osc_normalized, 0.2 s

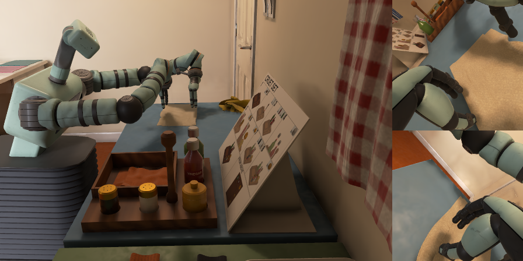R 551 130 48, 0 1 -100, 0 100 1, 38, tips 13 14 104, 18 65 105, 4 64 105. L 680 135 48, 0 0 -100, -3 100 0, 38, tips 13 -14 104, 18 -64 105, 3 -65 105. Base. Camera 702 -1281 482, -1 93 -37, 100 0 -2

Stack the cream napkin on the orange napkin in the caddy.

[0.000, 0.019, -0.104, -0.001, 0.001, 0.012, 0.06, 0.000, 0.000, 0.000, 0.000, 0.000, 0.000, 0.000, 0.000, 0.000, 0.005, -0.023, -0.105, -0.019, 0.002, -0.015, 0.05, 0.000, 0.000, 0.000, 0.000, 0.000, 0.000, 0.000, 0.000, 0.000, 0.000, 0.000, 0.000]
